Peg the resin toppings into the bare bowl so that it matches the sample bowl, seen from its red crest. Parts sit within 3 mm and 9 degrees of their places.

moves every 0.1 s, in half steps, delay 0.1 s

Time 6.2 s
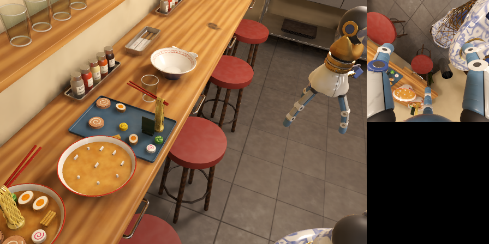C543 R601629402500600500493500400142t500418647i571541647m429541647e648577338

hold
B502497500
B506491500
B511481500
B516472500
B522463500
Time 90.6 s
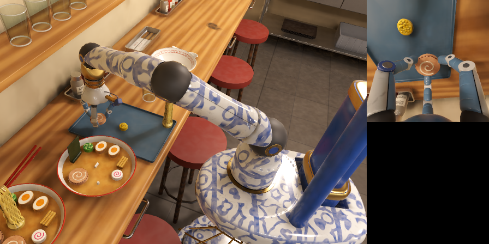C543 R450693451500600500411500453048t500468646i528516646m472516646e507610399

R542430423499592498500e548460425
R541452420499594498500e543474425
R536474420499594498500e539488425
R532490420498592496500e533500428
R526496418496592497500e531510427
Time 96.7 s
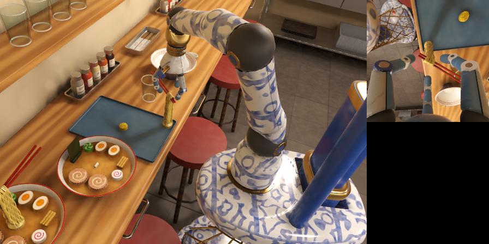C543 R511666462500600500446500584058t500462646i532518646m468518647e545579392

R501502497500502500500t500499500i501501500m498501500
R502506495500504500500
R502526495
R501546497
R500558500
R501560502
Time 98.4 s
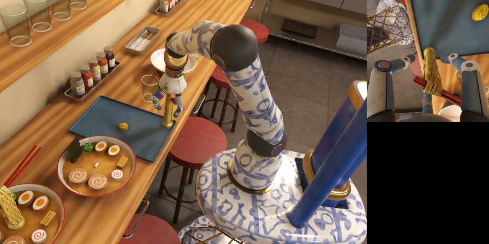C543 R511685461500600500448500585058t500463646i532518646m467519647e538582395

Rt500504500i496498500m504498500
Ri496498500m504498500
Rt500504500i496498500m504498500
Rt500504500i496498500m504498500
Ri496498500m504498500
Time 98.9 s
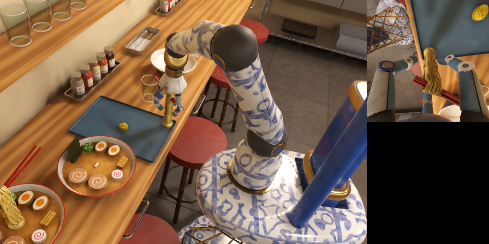C543 R511685461500600500448500585046t500469646i526515646m473515646e538582395

Rt500504500i497498500m504498500
Ri497498500m504498500
Rt500504500i497498500m504498500
Rt500504500i497498500m504498500
Ri496498500m504497500
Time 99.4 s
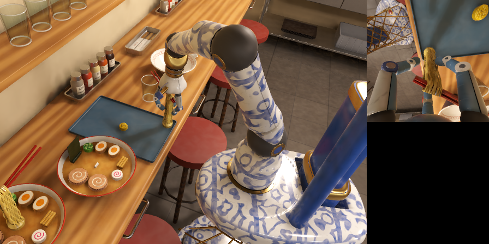C543 R511685461500600500448500585034t500474646i522513646m479513646e538582395

Rt500504500i496498500m504497500
Ri496498500m504497500
Rt500504500i496498500m504498500
Rt500504500i496497500m504498500
Rt500504501i496497500m504498500
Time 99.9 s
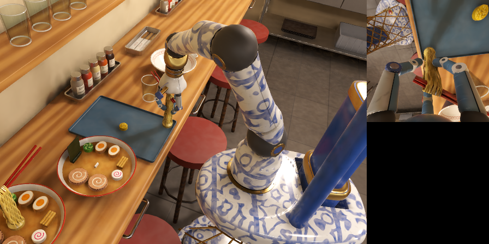C543 R511685461500600500448500585023t500480646i517510646m484509647e538582395

Rt500504501i501500500m501500500
Rt500504501i501501500m500501500
Rt500505500
Rt500506500
Rt500506500
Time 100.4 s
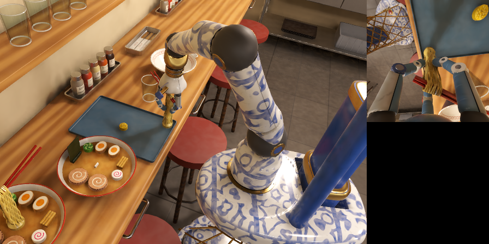C543 R511685461500600500448500585019t500486647i517510647m484509647e538582395

Rt500501499i498499499m502498499
Rt500504497i492495496m508495496
Rt500508494i486492493m514491492
Rt500512493i483491491m517490490
Rt500511494m516492491
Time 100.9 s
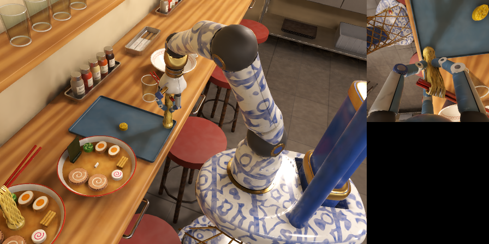C543 R511685461500600500448500585012t500490645i515508646m486507646e538582395

Rt500510495
hold
hold
R500494500t500509495m516493491e496502493
R498486496500502500500e499500489
R488472486502506499500
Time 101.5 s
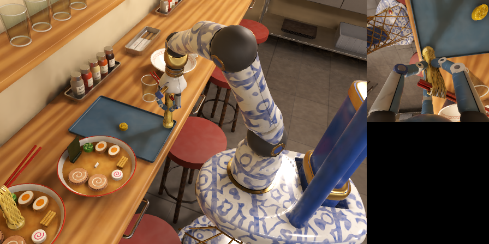C543 R511684461500600500448500585011t500491645i515508646m486507646e537582395

R475456468502512499500
R451438437504524498500
R429426410505534497500
R415426391506540499500e500536402
R408434383504544500500e491548406
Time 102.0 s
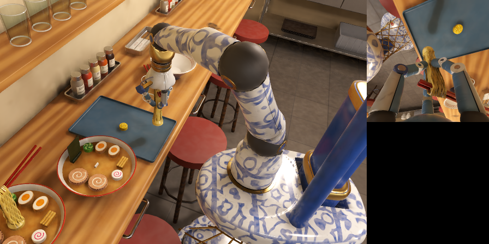C543 R499669446502600504466497594011t500491645i515508646m486507646e541583381

R407456381504546500500e481556418
R407478381506546499500
R407494381507544501500
R410502382505544502500
R413502387504544504500
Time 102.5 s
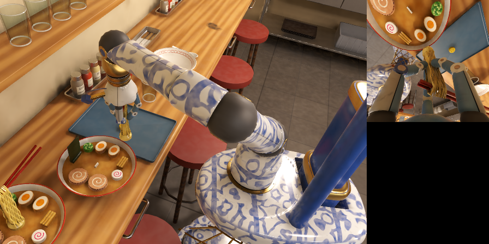C543 R474660415505599510507489599011t500491645i515508646m486507646e536598360

R420504397504540504500e463558476
R442504424504528503500e469546486
R463508453501518502500
R483510479
R493512495
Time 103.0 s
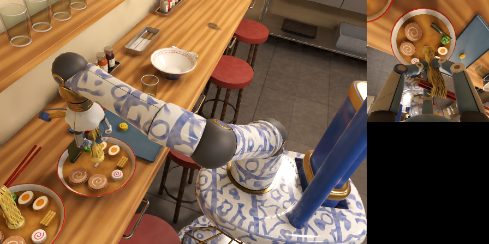C543 R459661395507599513533485593011t500491645i515508646m486507646e528611354

R498510501
R501508502t500508496i484492491m517494491
hold
hold
R500500500
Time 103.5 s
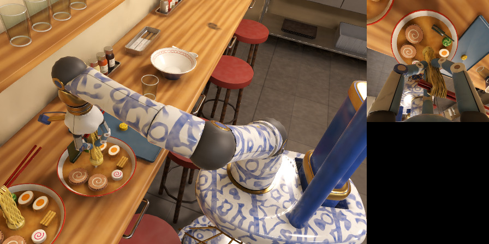C543 R458663395506599513534486593011t500491645i515508646m486507646e528612353

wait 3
R500500500498504501500
R501504502496506504500
R501510502496504504500
R500512500
R500512500i483493491
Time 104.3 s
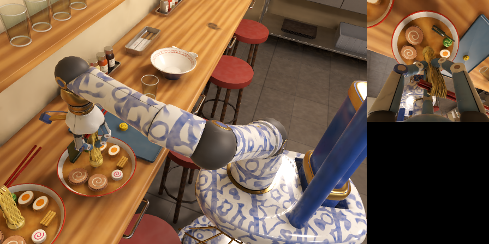C543 R458665395504599510537489592011t500491645i515508646m486507646e529612353

R500510500
R500510500
R500510500
R500506500
hold
